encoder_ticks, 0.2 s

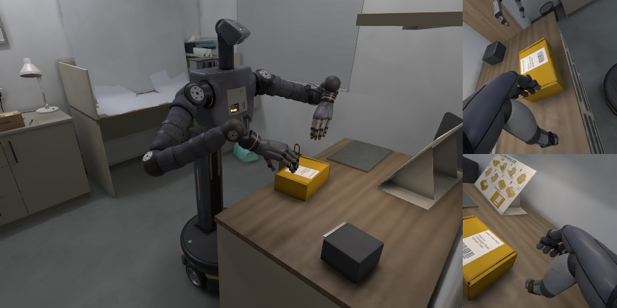R joints 31 53 -20 119 73 -61 16, 520 -186 988, 12 41 -90, 85 43 31, 56, tips 15 11 124, 21 83 125, 4 83 126, -12 82 121, -28 84 109. L joints 54 57 -40 119 96 -83 -18, 429 190 985, -6 3 -100, -30 95 5, 84, tips 15 3 124, 20 -97 125, 4 -97 125, -12 -97 121, -27 -97 106. Torso joints 654. Base. Camera 1001 -909 1442, -64 63 -43, 70 71 -1
2396,2653,1826,3399,2874,1360,2226,56,15,11,124,21,83,125,4,83,126,-12,82,121,-28,84,109,2666,2698,1592,3399,3135,1099,1843,84,15,3,124,20,-97,125,4,-97,125,-12,-97,121,-27,-97,106,654,0,0,2048

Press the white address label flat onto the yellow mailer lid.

2396,2653,1826,3399,2874,1360,2225,56,15,11,124,21,83,125,4,83,126,-12,83,121,-28,85,109,2657,2730,1610,3407,3163,1095,1829,85,15,3,124,21,-97,125,4,-97,125,-12,-98,122,-28,-98,106,654,0,0,2048
